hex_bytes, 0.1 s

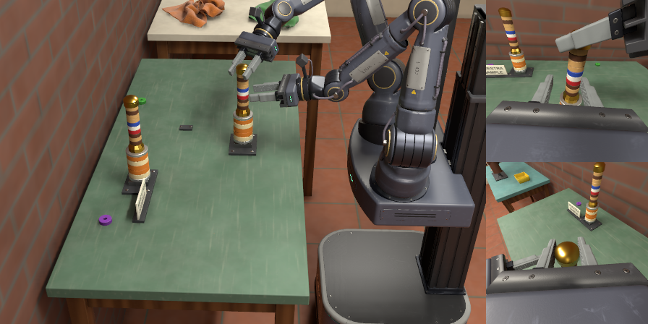R -12 756 1563, -50 47 -72, -82 0 57, 37. L 33 813 1552, -96 20 20, 20 0 98, 48. Base. Camera 1760, 0 56 83, 100 0 0

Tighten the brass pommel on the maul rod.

7FF806800746805864FF97C57318007ED71180E90C800800800
